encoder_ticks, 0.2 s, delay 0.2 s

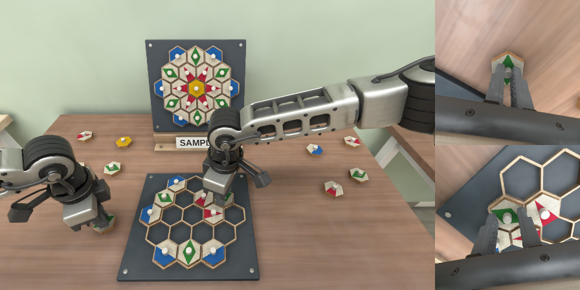R joints 87 22 -108 102 -97 72 21, 393 -48 40, 0 0 -100, -87 50 0, 29. L joints 63 59 -84 118 -111 81 -11, 364 235 28, 1 0 -100, 94 34 1, 10. Torso joints 387. Base. Camera 121 -8 483, 71 -7 -70, -9 -100 0
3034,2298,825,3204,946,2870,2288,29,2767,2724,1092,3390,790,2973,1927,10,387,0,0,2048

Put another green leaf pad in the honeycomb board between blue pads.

3071,2392,839,3276,967,2894,2285,29,2824,2690,1130,3448,853,3062,1983,0,387,0,0,2048
